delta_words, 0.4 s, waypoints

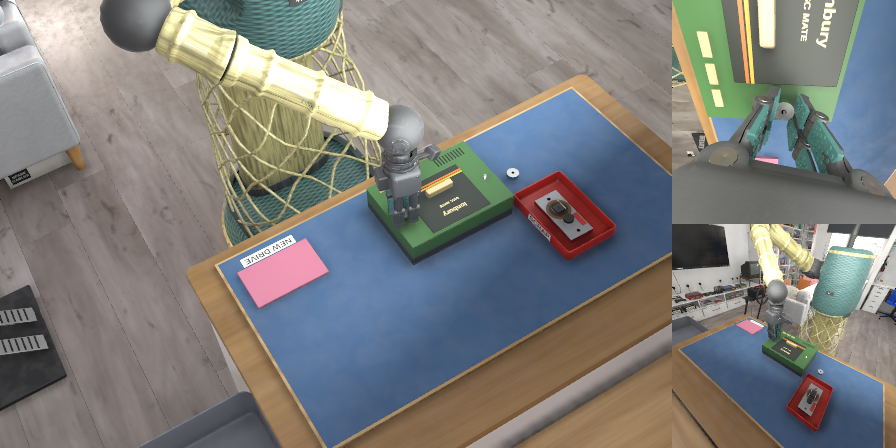R 10 1328 1058, 0 100 0, 26 0 -97, 21. Camera 1429, -7 79 61, 100 9 0

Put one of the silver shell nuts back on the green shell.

R down 1 cw 51 tipleft 1 close 6
